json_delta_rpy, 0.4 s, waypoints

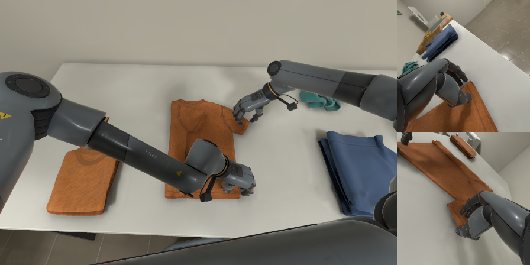R 557 -274 824, -1 0 -100, 9 100 0, 31, tips 17 23 123, 26 70 124, 6 70 125, -15 71 121. L 292 -158 825, -2 0 -100, 17 99 -1, 31, tips 17 -23 123, 26 -71 125, 6 -71 125, -15 -71 121. Base. Head -9 56. Camera 120 -11 1440, 55 -9 -83, -16 -99 0

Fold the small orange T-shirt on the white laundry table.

{"right": {"position": {"x": 0.3, "y": -0.2, "z": -4.4}, "grip": 0.30, "thumb": {"thumb_x": 0.0, "thumb_y": 2.0, "thumb_z": 0.0}, "index": {"index_x": 0.4, "index_y": -0.6, "index_z": 0.0}, "middle": {"middle_x": 0.0, "middle_y": -0.5, "middle_z": 0.0}, "ring": {"ring_x": 0.0, "ring_y": -2.0, "ring_z": 0.0}}, "left": {"position": {"x": 0.4, "y": -0.2, "z": -4.9}, "grip": 0.30, "thumb": {"thumb_x": 0.0, "thumb_y": -1.0, "thumb_z": 0.0}, "index": {"index_x": 0.0, "index_y": 2.0, "index_z": 0.0}, "middle": {"middle_x": 0.0, "middle_y": 2.0, "middle_z": 0.0}, "ring": {"ring_x": 0.0, "ring_y": 2.0, "ring_z": 0.0}}, "head": {"pan": 0.0, "tilt": -0.1}}
